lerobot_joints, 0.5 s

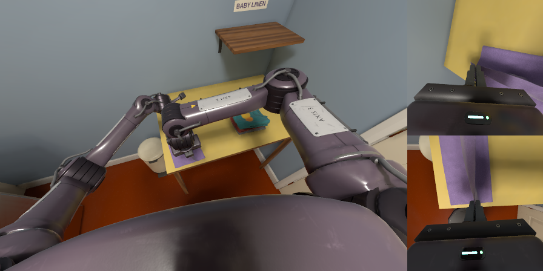R joints 85 11 -101 104 -84 -24 173, 420 0 116, 28 -5 -96, 18 -98 10, 2. L joints 48 18 -50 72 -38 -52 12, 696 55 116, 63 -10 -77, -76 -31 -57, 2. Torso joints 773. Base. Camera 127 -16 671, 54 -10 -83, -18 -98 0
{"right_j1.pos": 85.4, "right_j2.pos": 10.7, "right_j3.pos": -101.0, "right_j4.pos": 103.9, "right_j5.pos": -83.7, "right_j6.pos": -23.5, "right_j7.pos": 172.8, "right_grip.pos": 2, "left_j1.pos": 48.3, "left_j2.pos": 18.0, "left_j3.pos": -50.4, "left_j4.pos": 72.0, "left_j5.pos": -38.0, "left_j6.pos": -52.4, "left_j7.pos": 12.0, "left_grip.pos": 2, "t1.pos": 772.9, "forward.pos": 0.0, "left.pos": 0.0, "turn_left.pos": 0.0}

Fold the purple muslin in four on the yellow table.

{"right_j1.pos": 85.4, "right_j2.pos": 10.3, "right_j3.pos": -101.0, "right_j4.pos": 103.7, "right_j5.pos": -83.9, "right_j6.pos": -23.5, "right_j7.pos": 173.0, "right_grip.pos": 0, "left_j1.pos": 48.2, "left_j2.pos": 18.3, "left_j3.pos": -50.2, "left_j4.pos": 72.2, "left_j5.pos": -38.1, "left_j6.pos": -52.3, "left_j7.pos": 12.1, "left_grip.pos": 1, "t1.pos": 772.9, "forward.pos": -0.1, "left.pos": 0.6, "turn_left.pos": 0.1}
